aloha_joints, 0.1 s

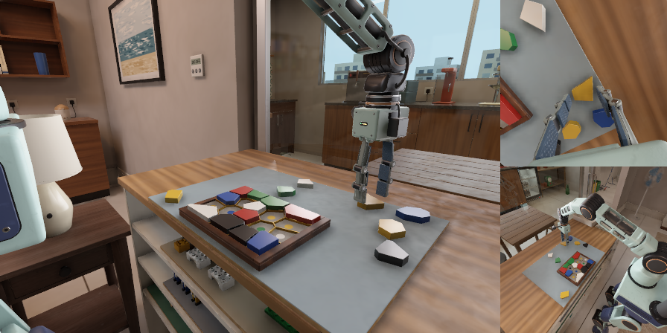R joints -4 67 -25 62 28 55 82, 665 -96 50, 1 0 -100, 97 -25 1, 60. Torso joints 416. Base. Camera 105 -328 271, 62 73 -29, 76 -66 -2
[-0.070, 1.174, -0.437, 1.089, 0.491, 0.967, 1.424, 0.43, 0.416, 0.000, 0.000, 0.000]

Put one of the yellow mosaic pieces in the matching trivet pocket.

[-0.067, 1.188, -0.432, 1.085, 0.494, 0.956, 1.422, 0.43, 0.416, 0.000, 0.000, 0.000]
